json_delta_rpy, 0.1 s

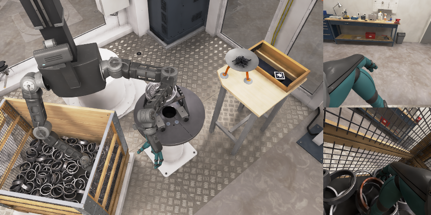R 421 -53 92, 3 1 -100, 91 42 3, 96, tips 15 -9 124, 24 101 125, 6 103 125, -10 40 66. L 619 335 755, 34 -47 -81, -77 -64 5, 96, tips 15 13 123, 24 -106 124, 6 -107 125, -10 -40 66. Base. Camera 1099 339 1908, -55 9 -83, 21 98 -3

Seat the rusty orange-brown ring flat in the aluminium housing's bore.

{"right": {"position": {"x": 0.2, "y": 0.1, "z": 0.5}, "grip": 0.86}}
